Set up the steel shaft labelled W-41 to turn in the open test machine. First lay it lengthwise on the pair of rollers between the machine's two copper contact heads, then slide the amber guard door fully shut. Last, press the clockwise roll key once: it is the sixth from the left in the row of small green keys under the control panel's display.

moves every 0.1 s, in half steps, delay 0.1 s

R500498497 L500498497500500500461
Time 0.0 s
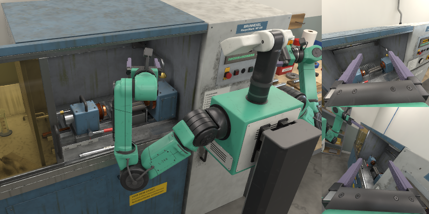C532 R604611536400507497495461592080e665669502 L489601489491507599600501509080e487667418

L492508506499496496500
L477524517496488490500
L463538526491482486500
L458548531489478483500
L453552533489474480500
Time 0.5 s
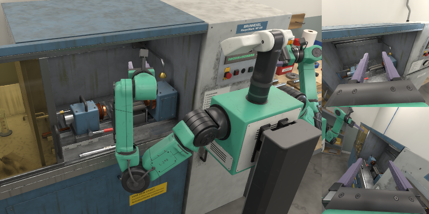C532 R604611536400507497495461592080e665669502 L482609495480515597597492521041e489669416

L453552533489474477500
L455552528487474479500
L456554527489472480500
L459552524489472480500
L460552523490472479500
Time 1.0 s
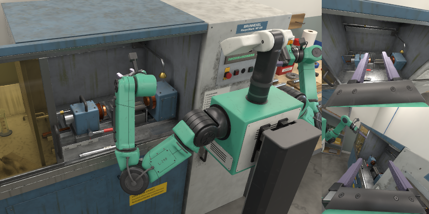C532 R604611536400507497495461592080e665669502 L470624504462530587586478546041e488666413

L462552521490472479500
L463554520487472479500
L465552518487474479500
L468552518489474480500
L470554516489472480500
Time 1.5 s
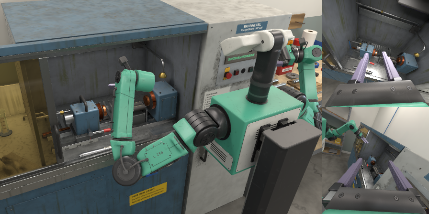C532 R604611536400507497495461592080e665669502 L460639510449548571566469568041e483659414

L470552513489472480500e483482528
L472552514489474480500
L473554516489474480500
L473554513490472482500
L476552513490472482500
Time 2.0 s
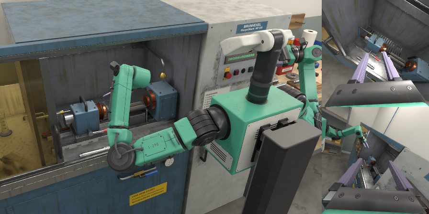C532 R604611536400507497495461592080e665669502 L452654514443564551540467586041e480656424

L477552511489474480500e494492545
L477550511487474482500e490480538
L479548510487472482500e493480541
L479548510490472482500e499486544
L480546509490472482500e500488545
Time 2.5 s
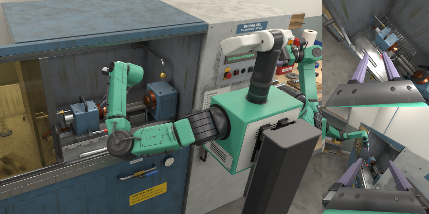C532 R604611536400507497495461592080e665669501 L445668518446579528510473596041e478652436

L483544509489472483500e502486547
L484542510489474483500e504484549
L486540509489474483500e507482552
L487536507489472483500e510480555
L489532509487472484500e513474558
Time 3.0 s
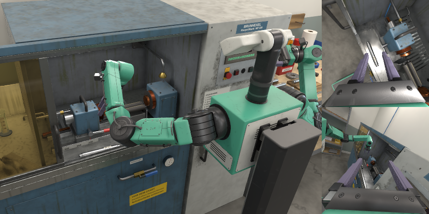C532 R604611536400507497495461592080e665669502 L441680521455589505481485597041e480648450

L492526509489472486500e516470558
L494522506489474486500e517462557
L496516504490476487500e521462552
L497512503493480490500e521462547
L497508500497488494500
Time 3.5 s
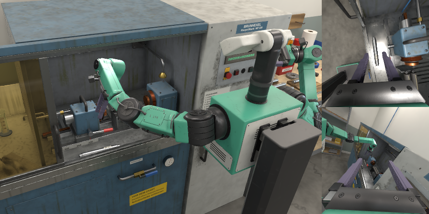C532 R604611536400507497495461592080e665669502 L439686523468594486458499591041e485638464

L497502497499494499500
hold
hold
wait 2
L501498496
L501498493
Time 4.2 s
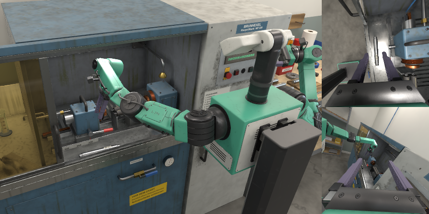C532 R604611536400507497495461592080e665669502 L438686524469594484455500589041e485637466

hold
L501498496
hold
hold
R501500499
R501508496e500508500 L501508496e501508501
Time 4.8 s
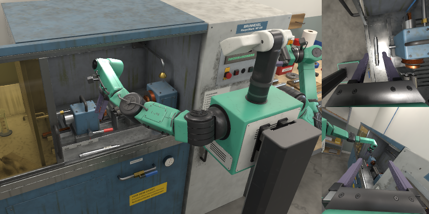C532 R604611536400507497495461592080e665669502 L439686523469594485455500589041e485637466

R501522496e500522500 L501522496e501522501
R500534497e500536500 L500534497e501534501
R499546499e499544499 L500546497e501542501
R500552497e496550496 L501552499e501546501
R500546497e499546499 L501546499e501544501
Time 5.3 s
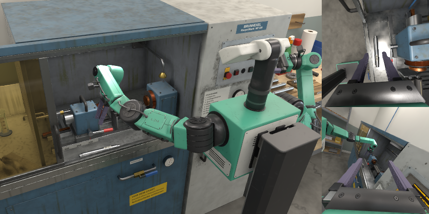C532 R604622536400507497495461592080e665679501 L439697523469594484455500589041e485647465

R501542496e500542500 L500542497e501542501
R501540496e501540501 L501538496e501540501
R500540497e501540501 L501540496e501542501
R500538497e501540501 L500540497e501542501
R500540497e501540501 L501540499e503540503
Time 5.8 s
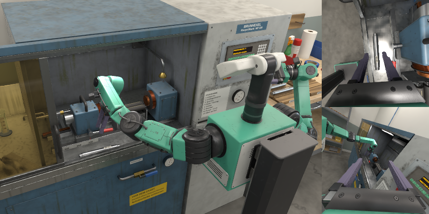C532 R604633536400507497495461592080e665691501 L439708523469594485455500589041e485658465

R500540497e500542503 L501540499e501540501
R500534497e503538506 L500534497e501540501
R500522497e504526507 L500522497e501532501
hold
hold
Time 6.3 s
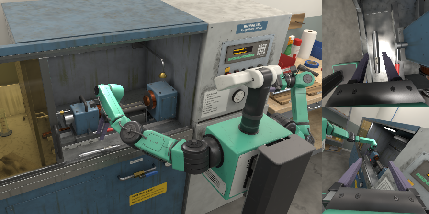C532 R604641536400507497495461592080e665699502 L439716523469594485455500589041e485667465

R501500496 L501498496
hold
hold
L497522497500502500500
L496544499e503508503
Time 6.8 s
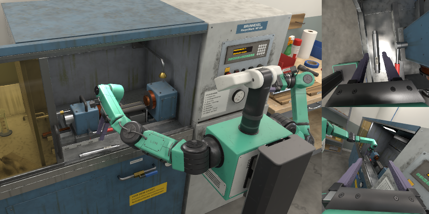C532 R605641536400507497495461592080e665699501 L438717523469594485456500590041e485668465

L496552499501502499500e503508503
L496550499501502499500e504506504
L497548497
L500546497
L500544497
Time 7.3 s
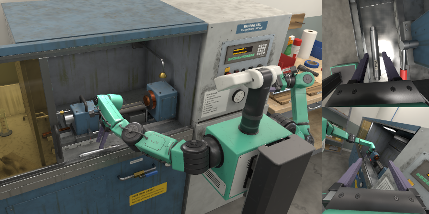C532 R604641536400507497495461592080e665699501 L437731523470594485457500590041e486670466

L500542497
L501536499
L501526499
hold
L501508496
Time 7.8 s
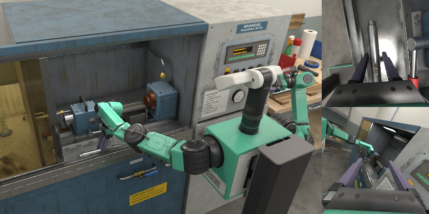C532 R605641536400507497495461592080e665699501 L437739523470594485457500590040e488672468

hold
hold
L500506497501500501460
hold
hold
hold
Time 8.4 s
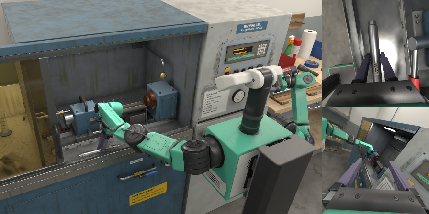C532 R605641536400507497495461592080e665699501 L438739523469594485457500590030e488673468

hold
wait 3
L499486501
L500466503
L507436513504500504500
L524418521510498507500
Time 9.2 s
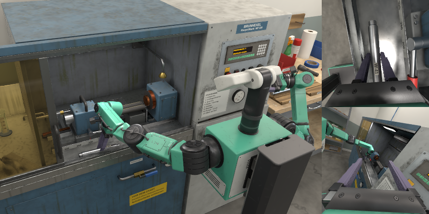C532 R603641537400507497495461592080e665699502 L437736524470594485457500590030e487671466

L547410538517496511500
L562420554523496514500
L571438571524496516500
L572454578525496517500
L569458583530496518500e520492528
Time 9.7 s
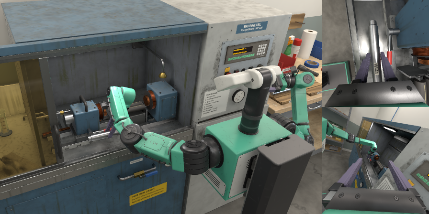C532 R604641536400507497495461592080e665699501 L450718538459591501455479587030e487670467

L564454583533496518500e523488531
L555442581533496518500e528476540
L547434581533496518500e533466541
L533432581533498518500e534464537
L519434581533500518500e535462535
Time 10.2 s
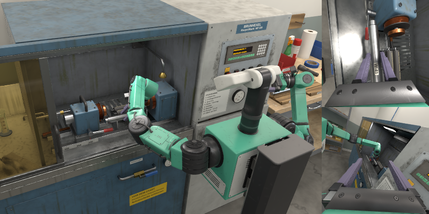C532 R604641536400507497495461592080e665699501 L465706562444579523457448574030e494664476

L502448578534504517500e531468528
Re500500506 L489470571533506515500e531484525
L479498561528506514500e531494523
Re500500500 L477518548523506511500e535504524
L482526527513504507500e533508518
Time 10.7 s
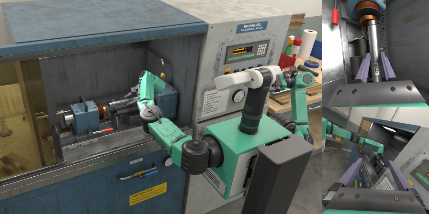C532 R604641537400507497495461592080e665699502 L462701584435560546469423556030e503660483

L490526510
L497512500
L500500494
hold
hold
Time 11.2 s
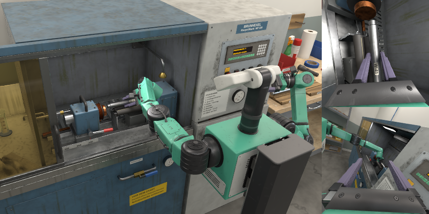C532 R604641537400507497495461592080e665699502 L461706587435559548470422555030e507661485

hold
L501492493503500503500
L503494492
L503496489504500501500
L501500487
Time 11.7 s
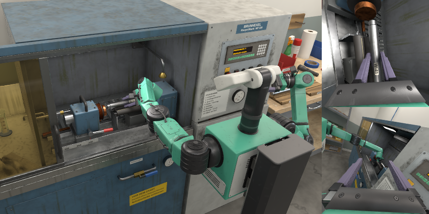C532 R604641537400507497495461592080e665699502 L461707586435558548470422555030e505662484

L500502489
L503502492
R501498496 L501506493
L501492493
hold
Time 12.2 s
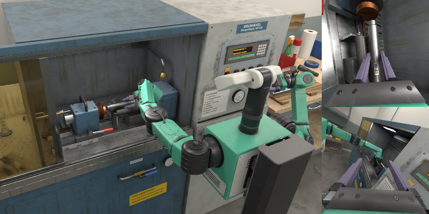C532 R605641536400507497495461592080e665699502 L461707586434557549471421553030e505662484

hold
hold
hold
hold
hold
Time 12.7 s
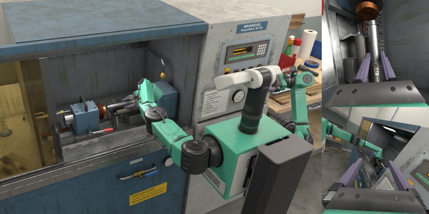C532 R604641537400507497495461592080e665699502 L461707586435558549471421554030e504662484

L501494493501498501500
L500496494
L501496496
L500498497
hold
L501494493
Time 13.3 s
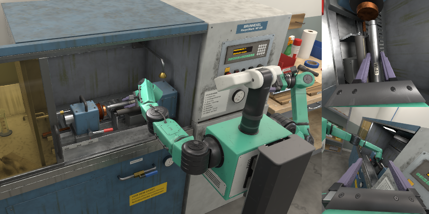C532 R605641536400507497495461592080e665699502 L461707586434558548470421554030e506662485

hold
hold
hold
hold
hold
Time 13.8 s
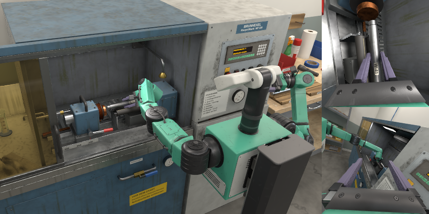C532 R605641537400507497495461592080e665699502 L461707586434558548470421554030e505662484

L501492493
hold
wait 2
L503492492
hold
hold
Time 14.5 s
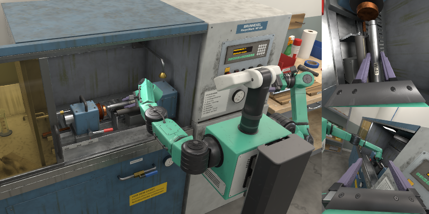C532 R604641537400507497495461592080e665699502 L461707586434558548470421554030e505662484

hold
L501496493500500500510
L501496493500500500503
hold
hold
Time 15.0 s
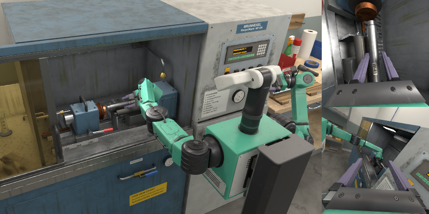C532 R605641536400507497495461592080e665699502 L461707586434557549471421553033e505662484

hold
hold
hold
L503496489
L506492483
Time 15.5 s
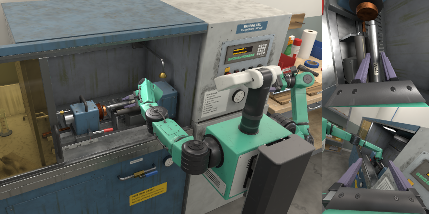C532 R605641537400507497495461592080e665699502 L461707586434557549471421553032e504662484

L510486479
L513482473
L513482473
L507482476
L501480479
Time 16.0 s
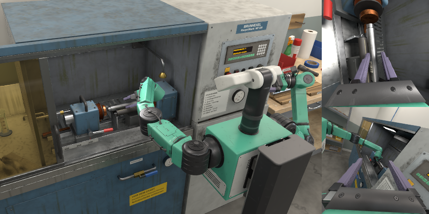C532 R605641536400507497495461592080e665699502 L464702581434557549471421553033e498660479

L500480475
L496468465
L494456455
L494450449
L493452451
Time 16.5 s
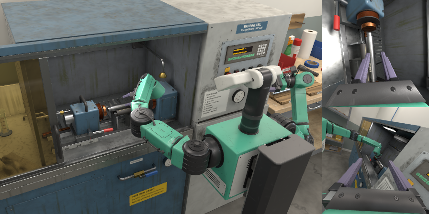C532 R605641536400507497495461592080e665699502 L463693571434557549470421553033e489656471

L496470467
L499490487
L499498499
hold
hold
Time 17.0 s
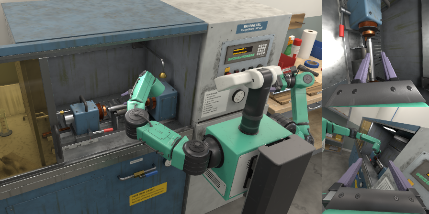C532 R605641537400507497495461592080e665699502 L462690568434558548470421554033e486655468

hold
hold
L499496496
hold
hold
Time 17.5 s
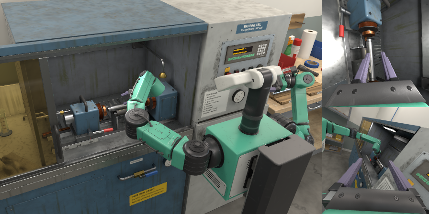C532 R605641536400507497495461592080e665699502 L462689568434558548470421554033e486655468

hold
L490498479494510503523
L480496460490518504500
L473494448487524504500
L469492441484528504500
L466492443483530506500
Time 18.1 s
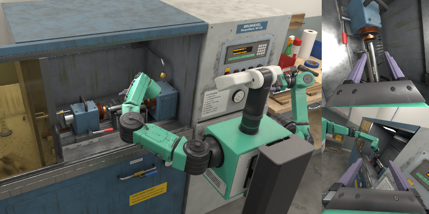C532 R605641536400507497495461592080e665699502 L458689560440560553481425563056e479655455

L465494448483530509500
L466496449483530509500
L466496449483532509500
L465496448484532507500
L466494446484530507500
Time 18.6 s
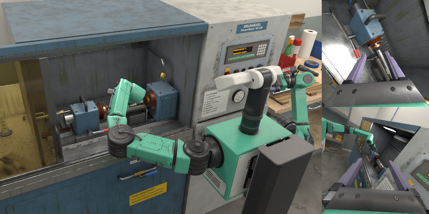C532 R605641536400507497495461592080e665699502 L449688546451565559507436576056e474656437

L467496442483530509500
L470498439483532509500
L472498435486532509500
L473498431486532509500
L474498424486532509500
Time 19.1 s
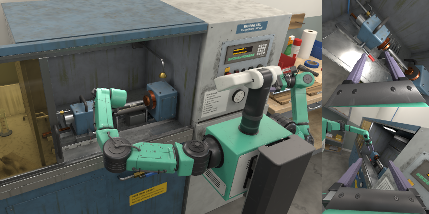C532 R604641536400507497495461592080e665699502 L440687529464570561534449579056e474657421

L476500419484532507500
L477500415483532509500
L479500414484532510500
L479502411486534509500
L479504408486534509500
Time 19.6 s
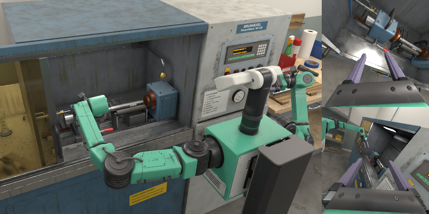C532 R604641536400507497495461592080e665699502 L434687507476576560560463571056e478658406

L479504408486532509500
L477504410487532510500
L476504414487532510500
L474506418486532511500
L469508427487532513500
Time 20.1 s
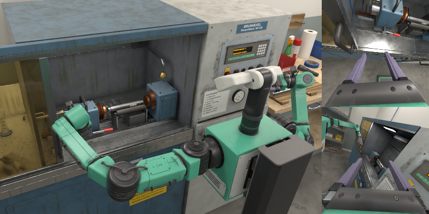C532 R604641536400507497495461592080e665699502 L427689483487582556582476553056e482658398

L466510438490534513500
L460510452490532513500
L453510468490532516500
L445510487492532517500
L442514507493530516500
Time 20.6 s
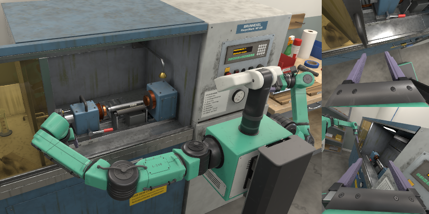C532 R604641536400507497495461592080e665699502 L416691470494585552596491527056e478658405

L453520530494522514500
L466524545496514510500
L479522547497508506500
L492518540
L499510521
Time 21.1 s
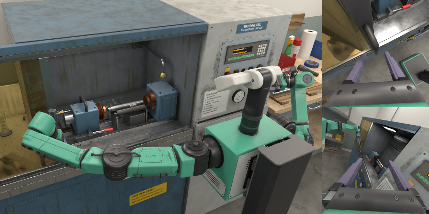C532 R604641536400507497495461592080e665699502 L406697479495587550599499511056e474659423

hold
hold
L501498499
L503498500501500501460
L506498503501498501460
